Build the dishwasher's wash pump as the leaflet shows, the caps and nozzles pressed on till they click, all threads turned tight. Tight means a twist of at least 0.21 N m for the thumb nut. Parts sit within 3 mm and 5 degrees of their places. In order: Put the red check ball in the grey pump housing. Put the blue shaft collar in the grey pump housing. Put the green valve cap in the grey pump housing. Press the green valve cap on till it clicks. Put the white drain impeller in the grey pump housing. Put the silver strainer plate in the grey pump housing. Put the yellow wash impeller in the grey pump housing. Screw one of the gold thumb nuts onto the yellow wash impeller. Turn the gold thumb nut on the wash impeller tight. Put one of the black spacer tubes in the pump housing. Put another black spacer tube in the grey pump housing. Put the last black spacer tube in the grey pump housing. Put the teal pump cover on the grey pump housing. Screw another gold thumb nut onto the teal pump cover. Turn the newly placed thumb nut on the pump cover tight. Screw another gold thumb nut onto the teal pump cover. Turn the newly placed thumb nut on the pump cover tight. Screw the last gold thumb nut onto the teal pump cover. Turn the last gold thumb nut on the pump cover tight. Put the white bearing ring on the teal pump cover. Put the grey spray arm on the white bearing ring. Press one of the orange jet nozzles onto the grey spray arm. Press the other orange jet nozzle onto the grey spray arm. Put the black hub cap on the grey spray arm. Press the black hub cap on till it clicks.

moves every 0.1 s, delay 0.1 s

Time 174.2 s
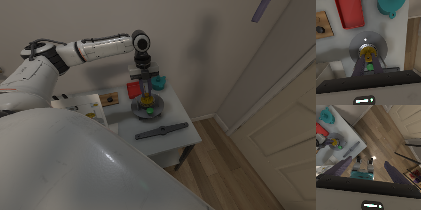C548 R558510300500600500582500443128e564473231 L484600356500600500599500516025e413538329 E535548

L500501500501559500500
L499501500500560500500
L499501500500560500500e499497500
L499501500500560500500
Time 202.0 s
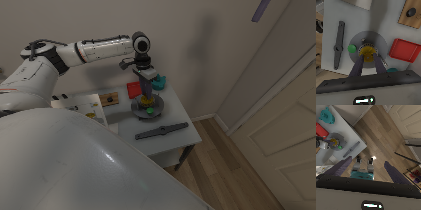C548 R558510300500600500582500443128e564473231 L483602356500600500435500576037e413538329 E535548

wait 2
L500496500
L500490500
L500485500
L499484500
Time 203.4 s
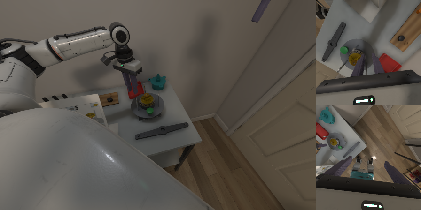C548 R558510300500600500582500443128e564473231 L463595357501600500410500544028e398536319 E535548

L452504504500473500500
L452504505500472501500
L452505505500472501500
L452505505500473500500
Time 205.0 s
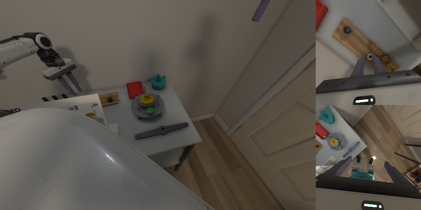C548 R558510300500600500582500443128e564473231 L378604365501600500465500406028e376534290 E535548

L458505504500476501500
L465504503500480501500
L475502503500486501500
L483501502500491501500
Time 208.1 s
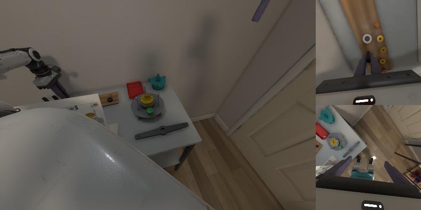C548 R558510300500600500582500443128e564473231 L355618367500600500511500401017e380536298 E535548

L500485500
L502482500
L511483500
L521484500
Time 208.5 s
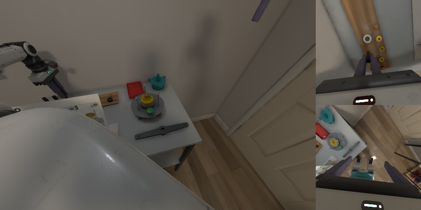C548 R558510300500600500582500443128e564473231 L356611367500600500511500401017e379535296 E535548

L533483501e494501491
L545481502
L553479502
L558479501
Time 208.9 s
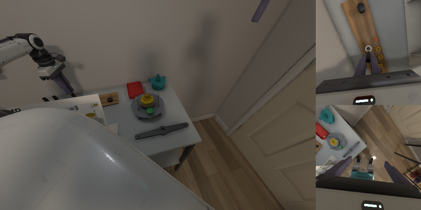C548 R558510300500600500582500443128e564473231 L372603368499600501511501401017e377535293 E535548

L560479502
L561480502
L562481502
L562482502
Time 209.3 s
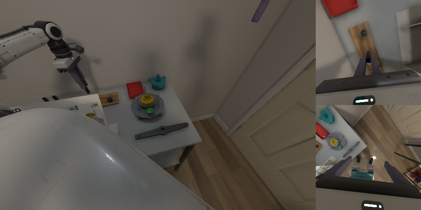C548 R558510300500600500582500443128e564473231 L398594368499600500511501401017e378535295 E535548

L561483502500499499500
L561484502
L562485502
L562485503
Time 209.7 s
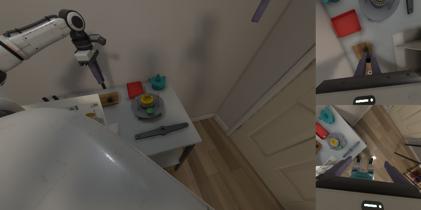C548 R558510300500600500582500443128e564473231 L425587370500600501512501401017e385535305 E535548

L562486503
L562488502e534496530
L562489502e537493529
L561490502e538493526
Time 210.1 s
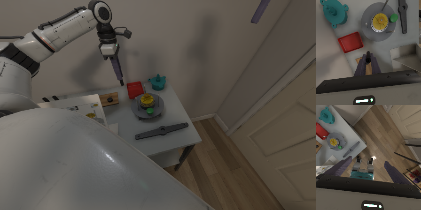C548 R558511300500600500582500443128e565473231 L452582371500600500512500401017e398535319 E535548

L555494502
L547496502
L535498502
L523499501
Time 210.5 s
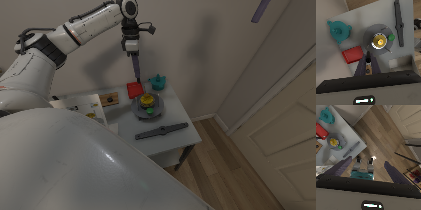C548 R558511300500600500582500443128e564473231 L474579371500600500512500401017e414532329 E535548

L512500500
L505500500
L502500500
hold
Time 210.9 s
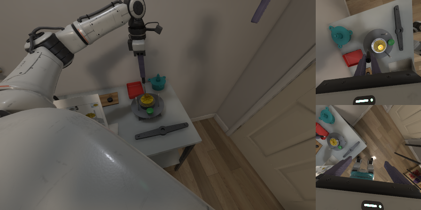C548 R558511300500600500582500443128e565473231 L479579372500600501512501401017e419532331 E535548

hold
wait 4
L500503500499499500500
L499507500
L500509500
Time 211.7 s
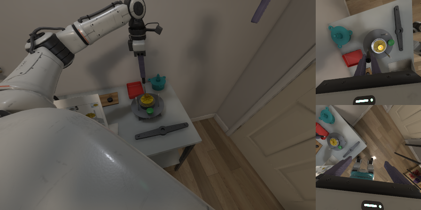C548 R558511300500600500582500443128e565473231 L479579372500600500513500401017e419532331 E535548

L500508500
L500508501
L499508502
L499508502
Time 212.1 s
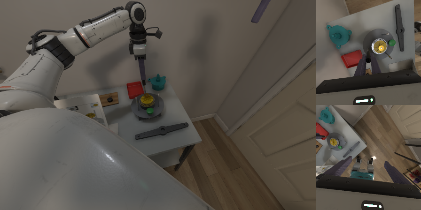C548 R558511300500600500582500443128e565473231 L479583372500600500513500401017e419534331 E535548

L500507501
L500505498
L500504496
L500505497
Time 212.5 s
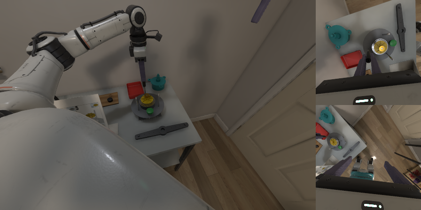C548 R558511300500600500582500443128e565473231 L479585372500600500513500401017e418535331 E535548

L500504500
hold
hold
L500500500
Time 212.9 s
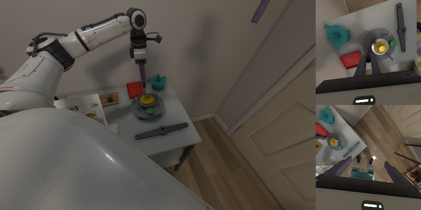C548 R558511300500600500582500443128e565473231 L479587372500600500513500401017e418535331 E535548

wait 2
L500503500
L500507500
L500514500
L500520500
L500527500
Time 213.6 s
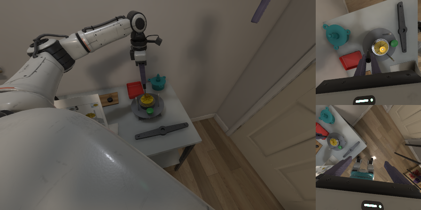C548 R558511300500600500582500443128e565473231 L479590372500600500513500401017e418537331 E535548

L499530500
L500527500
L500521500e498504499
L500515500e500502500
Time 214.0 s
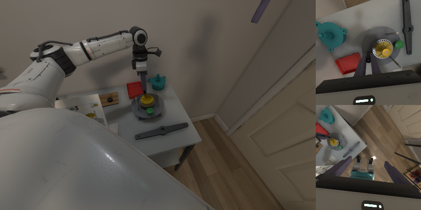C548 R558511300500600500582500443128e565473231 L479602372500600500513500401017e417540330 E535548

L500508500
L500504500
hold
hold
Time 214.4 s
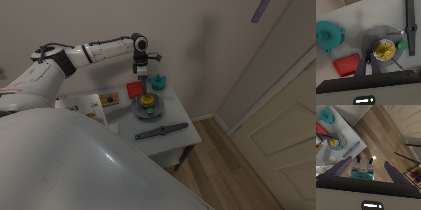C548 R558511300500600500582500443128e565473231 L479606372500600500513500401017e417541330 E535548

L500500500500500500512
hold
hold
hold
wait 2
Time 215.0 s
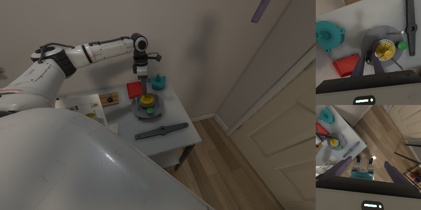C548 R558511300500600500582500443128e565473231 L479606372500600500513500401029e417541330 E535548

hold
hold
hold
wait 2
L500495500
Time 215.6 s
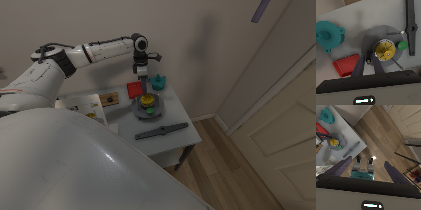C548 R558511300500600500582500443128e565473231 L479606372500600500513500401029e417541330 E535548

L500489500
L500482500
L500478500
L497480499
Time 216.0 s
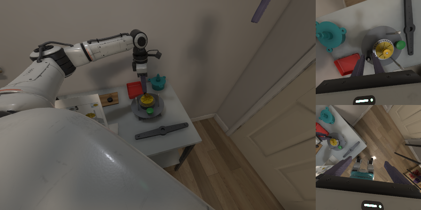C548 R558511300500600500582500443128e565473231 L479602372500600500513500401029e417540330 E535548

L492485499500498500500
L481490499500494500500
L469494499500490500500
L457497497500487499500
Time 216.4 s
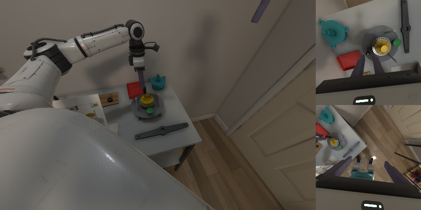C548 R558511300500600500582500443128e564473231 L475595371500600500517500401029e414538329 E535548

L449498496500485499500
L444499496500483499500
L442500497500483499500
L442501497500483499500
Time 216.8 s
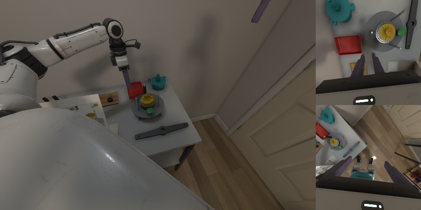C548 R558511300500600500582500443128e565473231 L454594370502600501538500408029e398537319 E535548

L442502496500482500500
L442502496500482500500
L442503497501483499500
L442503497501483499500e479498470
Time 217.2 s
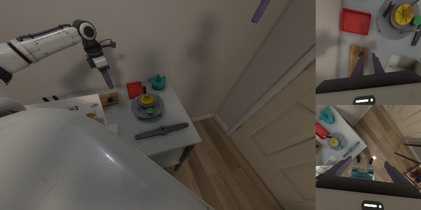C548 R558511300500600500582500443128e565473231 L429595368503600502561500421029e385535305 E535548

L442504496500483500500e483501473
L442505497500482500500
L442505497501482500500
L441506496501483500500
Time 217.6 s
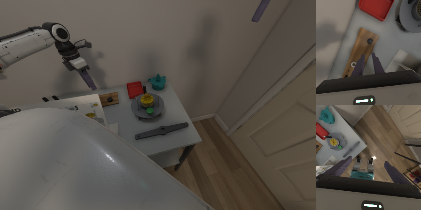C548 R558510300500600500582500443128e564473231 L403596367504600504580499440029e377534293 E535548

L441506496501483500500
L442507497501483500500
L442508497501483501500
L442510497501483501500
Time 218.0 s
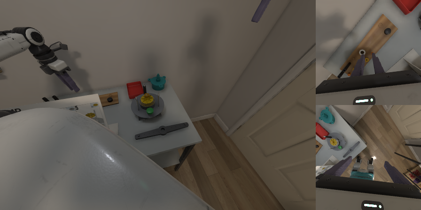C548 R558510300500600500582500443128e564473231 L377599365503600506593499463029e374533286 E535548

L444510497502483501500e499505501
L450510498502485501500
L458509498501487501500
L469507499500490501500
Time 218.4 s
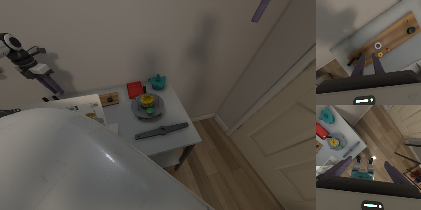C548 R558510300500600500582500443128e565473231 L353603364502600508599500487029e374534286 E535548

L479506499500494501500
L489503500501497500500
L494501500
hold
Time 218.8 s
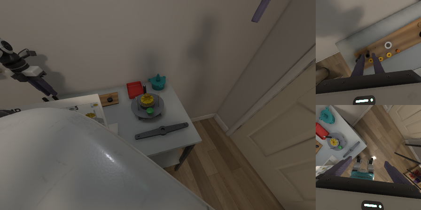C548 R558510300500600500582500443128e564473231 L343606363501600509600499497029e376535290 E535548

L500500501500500501500
hold
hold
L501503500
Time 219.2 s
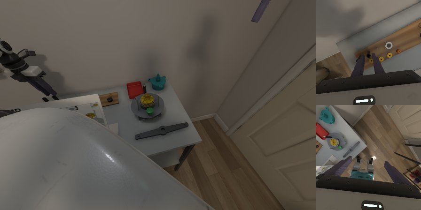C548 R558510300500600500582500443128e564473231 L343606363500600509600500498029e376535290 E535548

L501507500
L501511500
L500515501
L500519501
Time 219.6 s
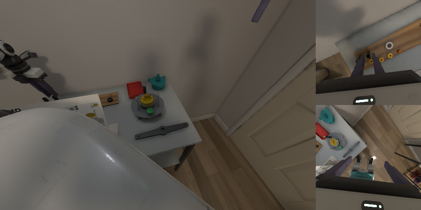C548 R558510300500600500582500443128e564473231 L343608363500600509600500498029e376535290 E535548

L500521500
L500517500
L500510500
L500504500
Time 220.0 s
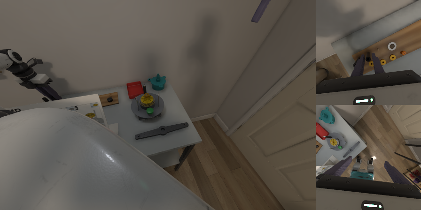C548 R558510300500600500582500443128e564473231 L343617363500600509600500498029e377536291 E535548

hold
L500500500
L500500500500500500480
L500501500
hold
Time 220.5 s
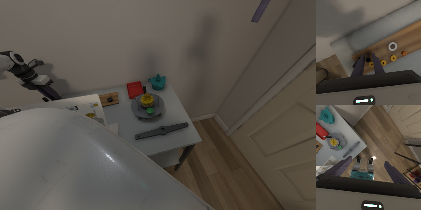C548 R558510300500600500582500443128e564473231 L343618363500600509600500498028e377536292 E535548

hold
hold
hold
L500495500
L500490500
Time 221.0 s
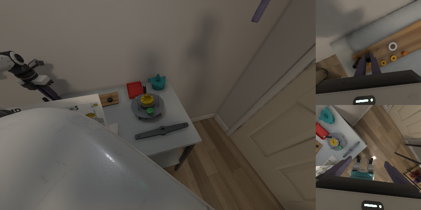C548 R558510300500600500582500443128e564473231 L343618363500600509600500497016e377536292 E535548

L501485500
L503483499
L512483498
L522485496
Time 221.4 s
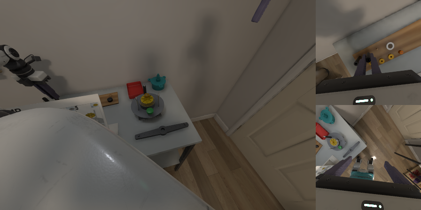C548 R558510300500600500582500443128e564473231 L344611363500600509600500498016e376535290 E535548

L536484494
L548482493500499499500
L557481491
L561480490499500499500e496500486
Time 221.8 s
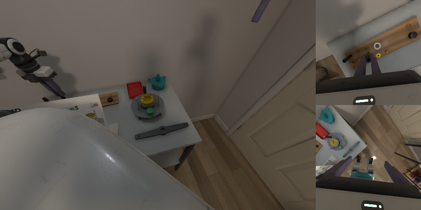C548 R558510300500600500582500443128e564473231 L361604361499600510600501498016e373533281 E535548

L563481490
L563481491
L563483490
L564483490
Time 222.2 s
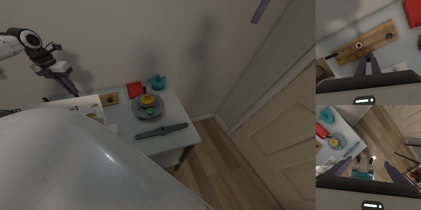C548 R558511300500600500582500443128e565473231 L388595357499600510600501498016e372532277 E535548

L564483490
L564484490e507504523
L564485491499499499500e510505529
L564484491e514504535
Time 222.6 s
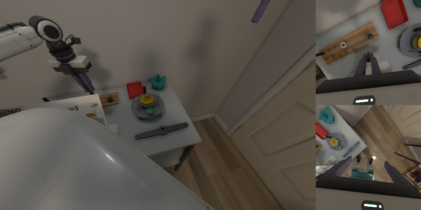C548 R558510300500600500582500443128e565473231 L416588352499600509600501499016e373532283 E535548

L564485490e518505539
L564486490
L564487491
L563488491
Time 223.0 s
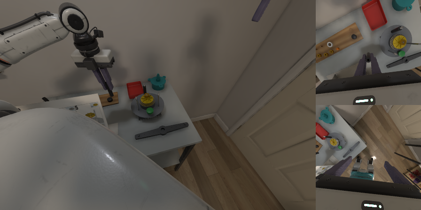C548 R558510300500600500582500443128e564473231 L443581348499600509600501499016e381534300 E535548

L557491491
L549494492
L536498495e526500521
L523500497e517498512
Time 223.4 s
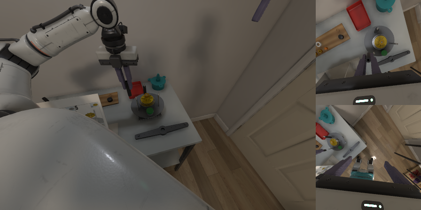C548 R558510300500600500582500443128e564473231 L467578344499600509600501499016e397536318 E535548

L512501498e509499506
L505501499e503500502
L502500500
hold
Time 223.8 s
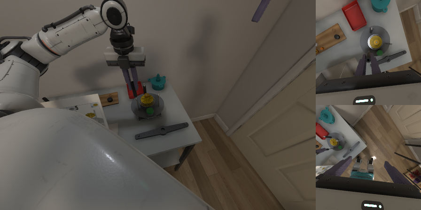C548 R558510300500600500582500443128e564473231 L472578344500600509600500499016e402535322 E535548

hold
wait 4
L500504500
L500507499
L500508499
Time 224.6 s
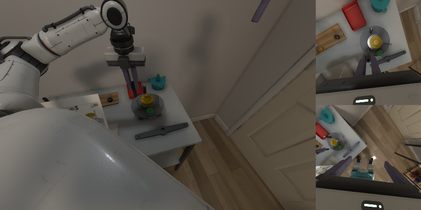C548 R558510300500600500582500443128e564473231 L472579344500600509600500499016e402535322 E535548

L500508500
L499508500
L498508500
L498508500
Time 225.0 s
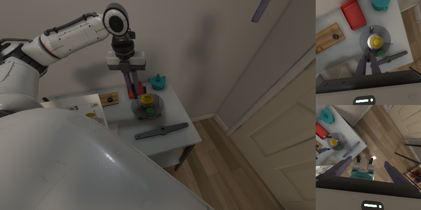C548 R558510300500600500582500443128e564473231 L472582344500600509600500499016e401536321 E535548

L499507500
L501505500
L504504500
L503505500
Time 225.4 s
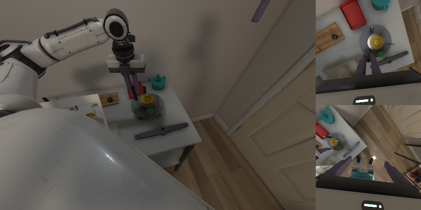C548 R558510300500600500582500443128e564473231 L471585344500600509600500499016e401537321 E535548

L500506500
hold
hold
L500500500
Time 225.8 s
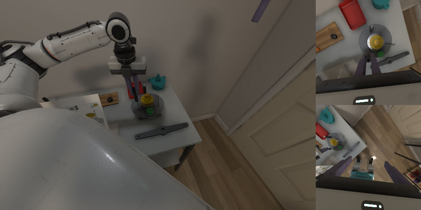C548 R558510300500600500582500443128e564473231 L472586344500600509600500499016e401537321 E535548

hold
hold
L499503500
L499507500
L500514500
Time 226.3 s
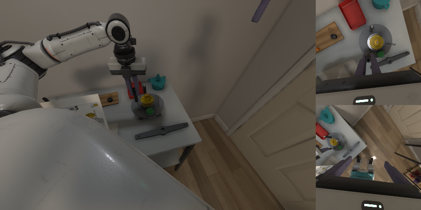C548 R558510300500600500582500443128e564473231 L472587344500600509600500499016e400537321 E535548

L500520500
L500527500
L500530500
L500527500
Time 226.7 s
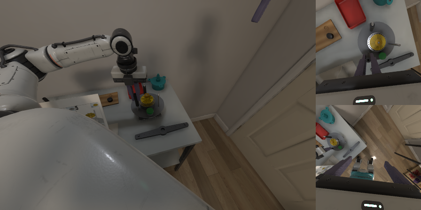C548 R558510300500600500582500443128e564473231 L472597344500600509600500499016e399539320 E535548

L500521500
L500514500
L500508500
L500504500
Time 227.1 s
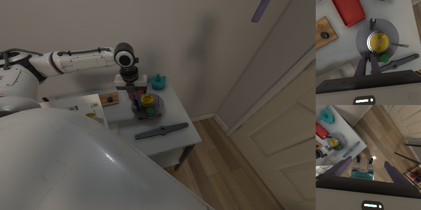C548 R558510300500600500582500443128e564473231 L472605344500600509600500499016e399541319 E535548

hold
hold
L500500500500500500512
hold
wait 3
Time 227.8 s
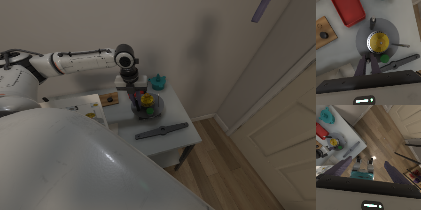C548 R558510300500600500582500443128e564473231 L472606344500600509600500499022e399541319 E535548

hold
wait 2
L500495500
L500489500
L500479500
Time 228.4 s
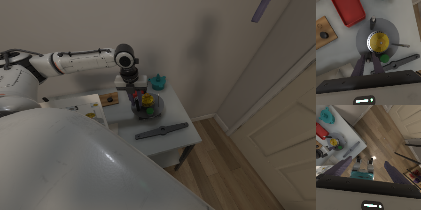C548 R558510300500600500582500443128e564473231 L472605344500600509600500499028e399541319 E535548

L500472500
L500471500
L498474500
L491482501500499500500
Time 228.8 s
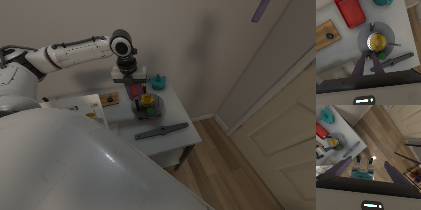C548 R558510300500600500582500443128e564473231 L471595344500600509600500499028e399539320 E535548

L480490502500498500500
L465496504501497500500
L453500506501497500500
L444503506501496501500
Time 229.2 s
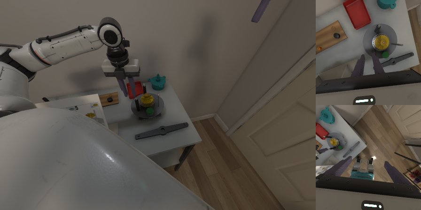C548 R558510300500600500582500443128e564473231 L463589345500600510600500502028e393537314 E535548

L440505507501495501500
L438506507501495500500e470493453
L437506507501495500500
L437507508501495500500
